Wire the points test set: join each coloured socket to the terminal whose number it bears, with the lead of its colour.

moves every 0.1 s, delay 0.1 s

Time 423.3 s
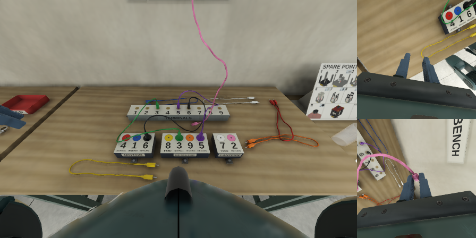C546 R520493354509568573508426567014e577480280 L396558303523594526575500434029e365545227 E500546

R457536506499507518500
R458537506499507518500
R459539506498507518500
R461540506498507518500
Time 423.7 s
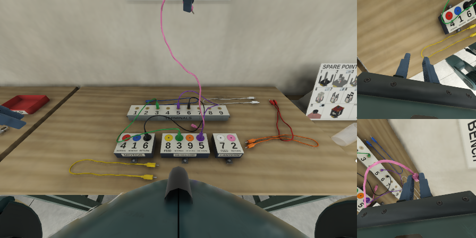C546 R502509357498570572533433566014e570484288 L396558303523594526575500434029e365545227 E500546

R462541506497507518500e482513515
R463541505497507517500
R464543505496508517500
R466544506496508517500
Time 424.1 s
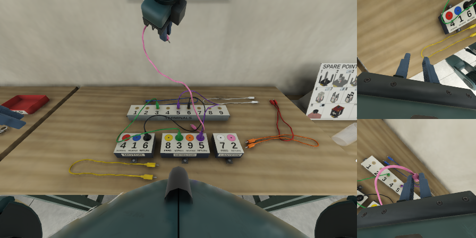C546 R485526359488571570555447564014e562490295 L396558303523594526575500434029e365545227 E500546

R469546506495507517500
R471547505495507517500e486522515
R473548505495507517500e486523514
R475549504494507517500e487525514
